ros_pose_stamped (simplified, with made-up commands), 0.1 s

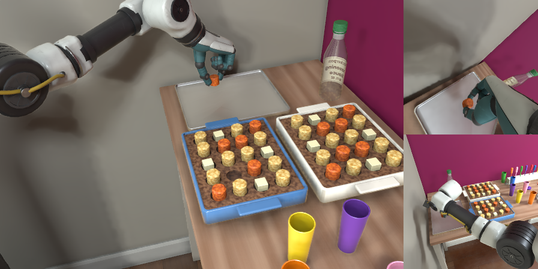R 725 -161 50, 1 0 -100, 99 -14 1, 8, tips 15 30 124, 16 63 125, 6 44 68, -10 40 59, -21 40 54. Base. Camera 201 -731 487, 50 61 -61, 73 -68 -8
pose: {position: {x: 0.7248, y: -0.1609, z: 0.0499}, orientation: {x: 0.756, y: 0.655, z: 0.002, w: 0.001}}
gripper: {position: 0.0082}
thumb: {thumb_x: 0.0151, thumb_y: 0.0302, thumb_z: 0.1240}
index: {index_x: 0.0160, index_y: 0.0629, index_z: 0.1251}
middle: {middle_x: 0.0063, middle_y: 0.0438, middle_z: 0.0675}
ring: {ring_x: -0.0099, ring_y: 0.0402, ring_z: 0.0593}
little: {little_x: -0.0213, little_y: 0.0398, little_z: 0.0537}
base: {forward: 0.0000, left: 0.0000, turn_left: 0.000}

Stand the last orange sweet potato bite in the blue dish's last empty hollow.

pose: {position: {x: 0.7044, y: -0.1868, z: 0.0680}, orientation: {x: 0.800, y: 0.600, z: 0.003, w: 0.000}}
gripper: {position: 0.0000}
thumb: {thumb_x: 0.0162, thumb_y: 0.0397, thumb_z: 0.1217}
index: {index_x: 0.0170, index_y: 0.0536, index_z: 0.1225}
middle: {middle_x: 0.0063, middle_y: 0.0438, middle_z: 0.0649}
ring: {ring_x: -0.0099, ring_y: 0.0412, ring_z: 0.0572}
little: {little_x: -0.0213, little_y: 0.0409, little_z: 0.0519}
